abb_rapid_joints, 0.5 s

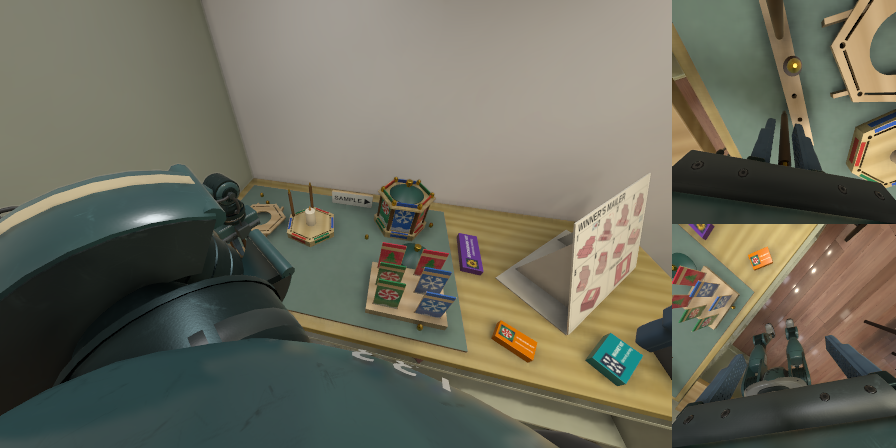R joints 120 41 -88 119 -60 97 -99, 330 -125 398, 0 0 -100, 0 -100 0, 110. L joints 111 127 -126 111 -109 78 -94, 174 559 83, 0 1 -100, 99 11 0, 24. Torso joints 482. Base. Head 48 44. Camera 84 61 594, 48 54 -69, 74 -67 0
T_ROB_R: MoveAbsJ [119.8,40.7,-88.4,119.3,-59.9,96.8,-99.2], vmax, fine, tool0;
T_ROB_R: g_MoveTo 110.0;
T_ROB_L: MoveAbsJ [111.3,127.3,-125.9,110.7,-109.4,77.7,-93.9], vmax, fine, tool0;
T_ROB_L: g_MoveTo 24.5;
Set_torso [481.6];
Set_base [0.0,0.0,0.0];
Set_head [48.0,43.9];

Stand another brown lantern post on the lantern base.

T_ROB_L: MoveAbsJ [111.4,127.3,-126.1,110.5,-109.4,77.5,-93.9], vmax, fine, tool0;
T_ROB_L: g_MoveTo 2.1;
Set_base [0.1,0.0,0.0];
